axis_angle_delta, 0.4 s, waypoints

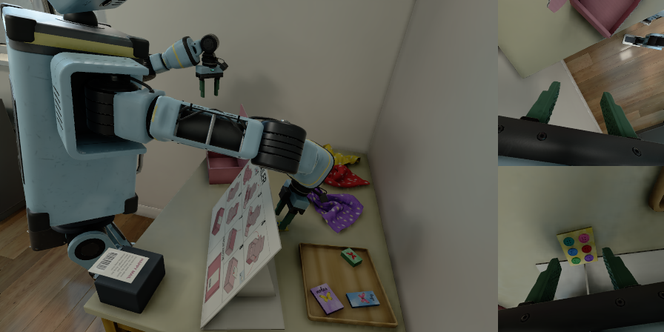R 433 -359 36, -32 18 -93, -47 -88 -1, 59. L 528 251 269, -2 -1 -100, -100 0 2, 58. Base. Camera -113 -837 652, 55 66 -51, 79 -61 7

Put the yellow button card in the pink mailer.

right position: -0.6 0.3 -2.2; rotation: -0.79 -0.53 -0.30 0.4
left position: 0.0 0.0 0.0
base: 0.0 0.0 0.0
